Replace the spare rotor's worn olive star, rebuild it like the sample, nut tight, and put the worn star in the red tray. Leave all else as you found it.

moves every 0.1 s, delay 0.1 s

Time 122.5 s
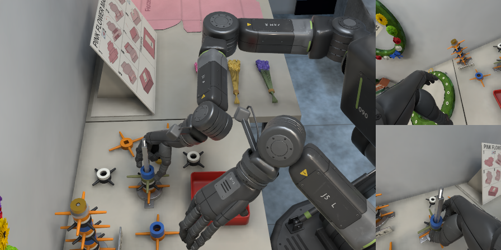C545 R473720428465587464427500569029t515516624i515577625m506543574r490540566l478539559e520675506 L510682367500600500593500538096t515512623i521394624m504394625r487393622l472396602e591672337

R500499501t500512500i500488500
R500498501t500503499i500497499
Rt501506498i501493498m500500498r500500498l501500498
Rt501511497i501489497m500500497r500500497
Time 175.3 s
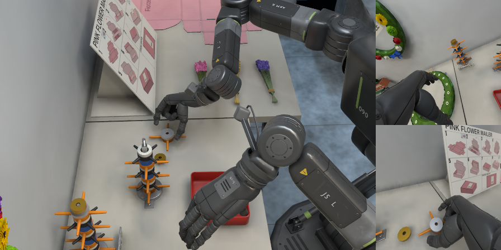C545 R482732474465586463428501569046t515505625i515588626m506543574r490540566l479539560e534679550 L510682367500600500593500538096t515512623i521394624m504394625r487393622l472396602e591672338

R502505501501501500500t500504500i500497500
R502511501t500510500i500491500
R502513500t500510500i500490500
R501512500t500510500i500490500
R501508500t500509500i500489500
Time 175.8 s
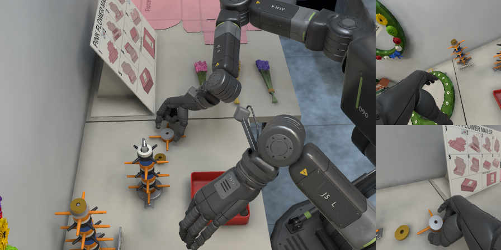C545 R483736475465587464429500570035t515513625i515581626m506543574r490540566l479539560e534680550 L510682367500600500593500538096t515512623i521394624m504394625r487393622l472396602e591672338

R501504500t500509500i500487500
Rt500509500i500493500
Rt500509500i500493500
Rt500502499i501495499
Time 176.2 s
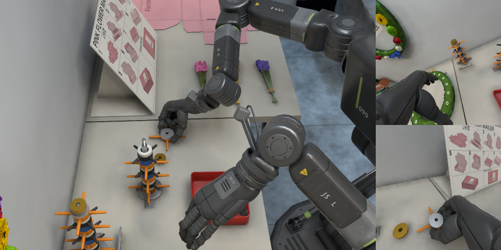C545 R483738475465586464429500570020t515521625i515570626m506543574r490540566l479539560e534681549 L510682367500600500593500538096t515512623i521394624m504394625r487393622l472396602e591672338

Rt500505498i501490497m500500497r500500497l500500497
Rt500506498i501488497
R501498499t500504499i501494499m500500497r500500497l501500497
R501491499i501497499m500500497r500500497l501501498e499494499
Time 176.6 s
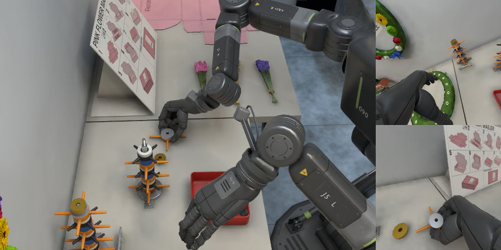C545 R483738475465587464429500570019t515521624i515567625m507543572r490540564l479539558e534681549 L510682367500600500593500538096t515512623i521394624m504394625r487393622l472396602e591672338

R501483498m500500497l501501498e499491499
R500473493m500500497r500501498e497489496
R500467486i500496499m500500497r500501498l500501498e493488489
R499459478e489484481
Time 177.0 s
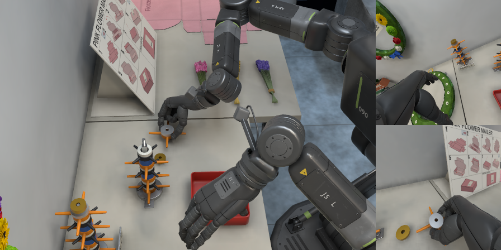C545 R483733474465587464429500570020t515521624i516568625m507544569r490540561l479540555e533679549 L510682367500600500593500538096t515512623i521394624m504394625r487393622l472396602e591672338

R499453473e488480479
R498449470
R498450469500499500500
R496451467
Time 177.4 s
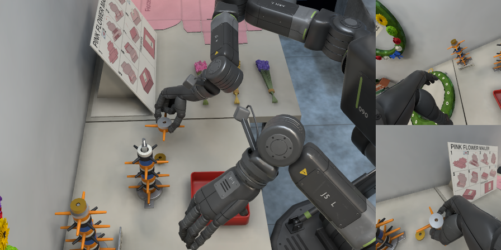C545 R482715464465587464429500570020t515521624i515568625m507544567r490541560l479541554e529671541 L510682367500600500593500538096t515512623i521394624m504394625r487393622l472396602e591672338

R495452465t501506499i501494499m500501500r500501499e490476466
R494455463t501508499i501493499m500501499r500501498l500500499
R493459460500499501500t500509498i501492498m500501498l500500498
R489468456t500510498i501490498m500500497r500501498
